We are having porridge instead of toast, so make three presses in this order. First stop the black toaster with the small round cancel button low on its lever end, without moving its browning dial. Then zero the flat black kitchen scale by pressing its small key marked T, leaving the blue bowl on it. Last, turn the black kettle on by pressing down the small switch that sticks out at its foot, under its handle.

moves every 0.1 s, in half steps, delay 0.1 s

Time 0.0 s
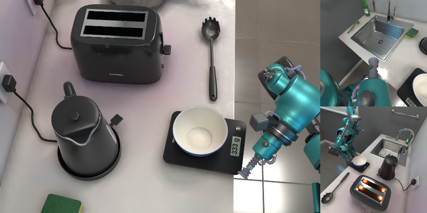C560 R535686321438550439431504573040e570715396

hold
R496500501500502500500
R490500504497506500500
R474502513496514498500
R454506527493522498500
R442508540490528498500
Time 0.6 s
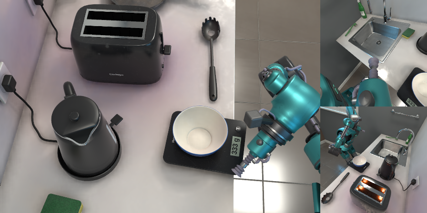C560 R529687324433548444439507579040e572716396

R439510555490532498500
R440516564490534498500
R444520572490534498500
R449522578490534498500
R456526582489536497500
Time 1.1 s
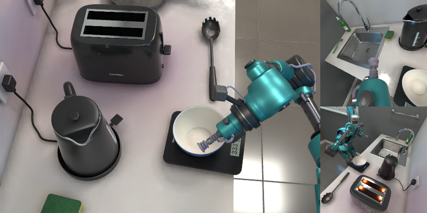C560 R513692342419545463467517593040e582719399

R463532586489534497500
R469536589490534498500
R476540591490534498500
R481542591490532498500
R487544592490530498500
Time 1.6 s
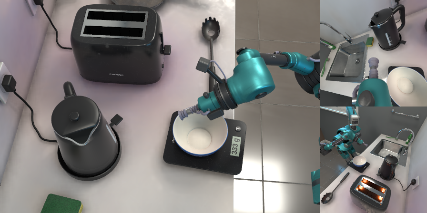C560 R505702367412545486498527596040e600715402

R491548590490528498500
R496550589493526498500e547474495
R498552589493526498500
R500554588493526498500
R503558585492526497500
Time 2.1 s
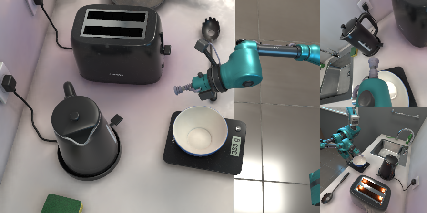C560 R503716392411546505523535591040e612708400

R507560584493524498500
R509560582493522498500
R510562581493520498500
R511566580493520498500
R512566577496520498500
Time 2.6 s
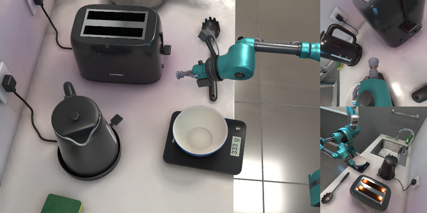C560 R506733415414548520541541581040e615707400

R512568577496518498500
R510566570496516498500
R508560561496514498500
R503548547497510500500
R499532531499506501500
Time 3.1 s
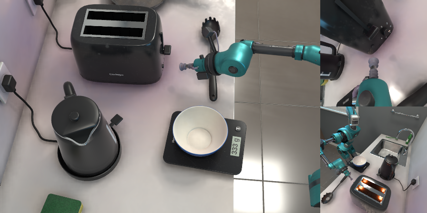C560 R508750433418550529553543573040e611711401

R497518517500504500500
hold
hold
hold
R486506502
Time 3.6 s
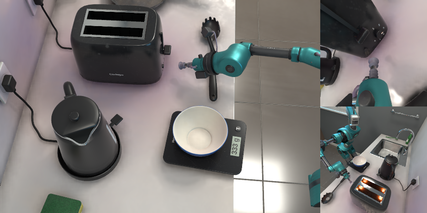C560 R508753435419550531554543572040e610713401

R470512503
R459514506
R454514507
R460516507
R469514507
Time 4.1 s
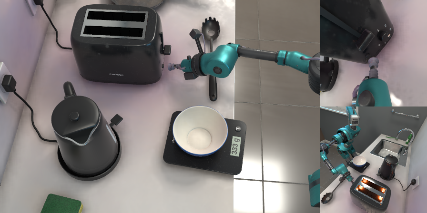C560 R497757437419550531554543572040e600721402

R477510508500500500500
R484506504
R491504503
hold
R496500501
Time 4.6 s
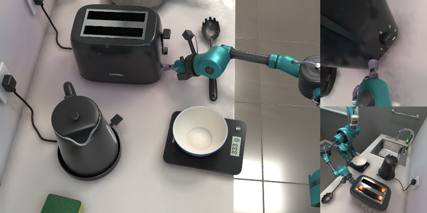C560 R494758438419550531554543572040e596723402

hold
R497498500
R507494496
R522488491499498499500
R542482480497492497500
R561478468493486496500
R572478454489478494500
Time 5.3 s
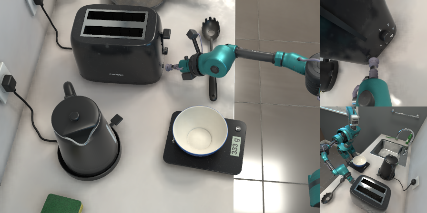C560 R501755435418551526551544574040e606716402

R578480443486474491500e581462487
R579480438485472490500
R574482433485470490500
R572484430486470491500
R570486429486472491500
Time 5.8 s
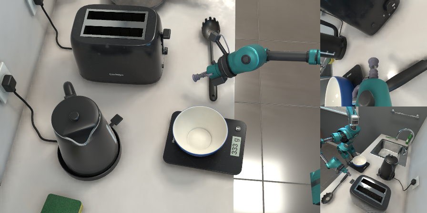C560 R522750418420560499536550579040e626708397

R570490426488476492500
R569492425489478494500
R568494423489480494500
R566496422492484494500
R559500428493486496500
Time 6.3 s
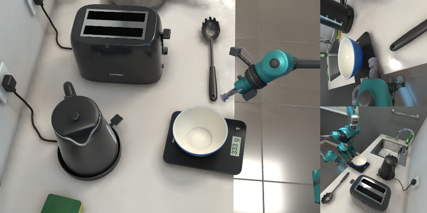C560 R540747398426563477523556579040e642703387

R549502438493488496500e541500470
R534504454494490497500
R521506472497494497500
R509504486499496499500
hold
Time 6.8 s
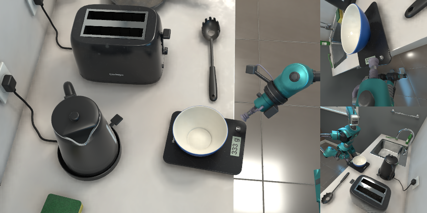C560 R550748385430564469519558579040e649703382

hold
hold
R493512498
R487524495
R482532492
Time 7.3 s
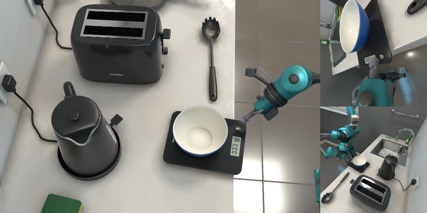C560 R549751384430564468518559579040e648704384

R481536491
R483530491
R486524494
R490520495
R494514497
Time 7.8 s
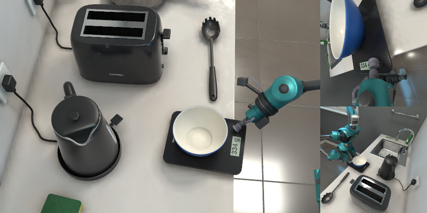C560 R545758382430564468518559579040e643707388

R496508498
hold
hold
hold
R507492502
R511480509
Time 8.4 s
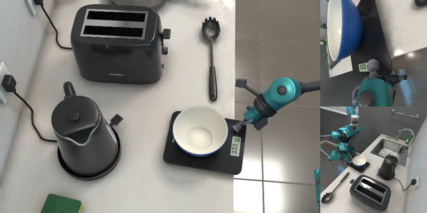C560 R545759382430564468518559579040e643706388

R503470524
R490466542
R468472560
R447478572
R434480573
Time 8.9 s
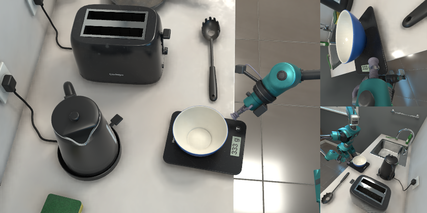C560 R541751393430564468518559579040e638706391

R428476567
R424470557503504500500
R421466547506506500500
R414464531507510502500e426526523
R410460515508512500500
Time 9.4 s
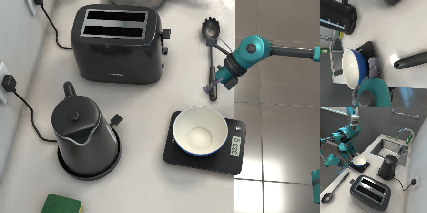C560 R520743409430565471520557579040e617711400

R411460496510514502500
R412464479510516502500
R412470467513516502500
R414478457513516502500
R414490452510516502500
